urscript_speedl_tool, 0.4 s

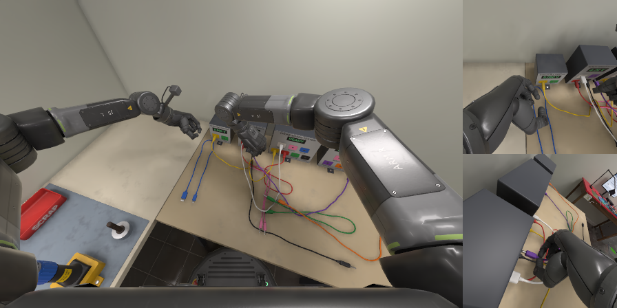R 88 519 419, -3 100 8, 91 6 -41, 0, tips 17 37 106, 19 52 108, 7 43 70, -10 40 62, -22 40 56. L -126 473 458, 57 74 -35, -13 -34 -93, 9, tips 18 -30 107, 18 -64 108, 7 -44 75, -10 -40 66, -21 -39 59. Base. Head 0 50. Camera 1384, 0 79 61, 100 0 0

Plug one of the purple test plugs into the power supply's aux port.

speedl(in_tool([0.002, 0.000, 0.001, 0.00, 0.00, 0.00]), a=5) # right
rq_move(255) # right
set_thumb([0.001, 0.006, -0.002]) # right
set_index([0.001, -0.005, -0.003]) # right
set_middle([0.000, 0.000, -0.003]) # right
set_ring([0.000, 0.002, -0.005]) # right
set_little([-0.001, 0.003, -0.007]) # right
speedl(in_tool([0.000, 0.000, 0.000, 0.00, 0.00, 0.00]), a=5) # left
rq_move(231) # left
set_thumb([0.000, 0.000, 0.000]) # left
set_index([0.000, 0.000, 0.000]) # left
set_middle([0.000, 0.000, 0.000]) # left
set_ring([0.000, 0.000, 0.000]) # left
set_little([0.000, 0.000, 0.000]) # left
set_base([0.000, 0.000, 0.000])
set_head([0.00, 0.00])
